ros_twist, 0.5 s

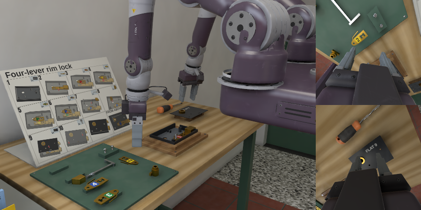R 514 -309 75, 21 -10 -97, -43 -90 0, 46. L 411 140 63, 4 -1 -100, 66 -75 4, 74. Base. Camera -158 789 424, 58 -76 -29, -79 -61 1

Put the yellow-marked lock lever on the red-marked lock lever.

right_twist: {linear: {x: 0.000, y: 0.000, z: 0.000}, angular: {x: 0.00, y: 0.00, z: 0.00}}
right_gripper: {position: 0.046}
left_twist: {linear: {x: -0.005, y: 0.063, z: -0.012}, angular: {x: -0.01, y: 0.07, z: 1.18}}
left_gripper: {position: 0.074}
cmd_vel: {linear: {x: 0.000, y: 0.000}, angular: {z: 0.000}}
